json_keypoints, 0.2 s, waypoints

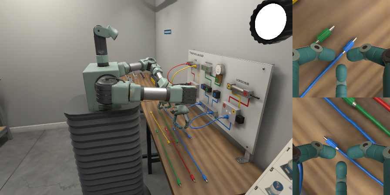R 476 -97 49, 5 -46 -89, -9 88 -46, 20, tips 0 -18 133, 16 9 133, -15 9 132. L 443 256 47, 7 46 -89, 5 89 46, 21, tips 0 18 133, 16 -10 133, -16 -9 132. Base. Camera 96 -955 610, 16 92 -35, 98 -18 -4
{"right": {"points": [470.4, -42.0, 156.0, 477.7, -114.4, 58.6, 474.0, -79.2, 40.3], "thumb": [0.0, -17.9, 132.6], "index": [15.8, 9.4, 132.7], "middle": [-15.2, 9.0, 132.5]}, "left": {"points": [434.0, 201.6, 152.9, 444.0, 274.5, 56.0, 441.8, 238.5, 37.2], "thumb": [0.0, 17.7, 132.6], "index": [16.1, -9.5, 133.0], "middle": [-16.2, -9.1, 132.4]}, "base": [0.0, 0.0, 0.000]}

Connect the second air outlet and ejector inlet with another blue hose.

{"right": {"points": [484.8, -42.2, 154.5, 493.2, -115.5, 57.8, 489.4, -80.6, 39.1], "thumb": [0.0, -18.2, 132.7], "index": [16.2, 9.4, 132.7], "middle": [-15.2, 8.9, 132.5]}, "left": {"points": [460.0, 201.4, 153.6, 462.7, 274.6, 56.4, 461.5, 238.3, 37.7], "thumb": [0.0, 18.1, 132.6], "index": [16.0, -9.4, 133.1], "middle": [-16.1, -9.2, 132.6]}}
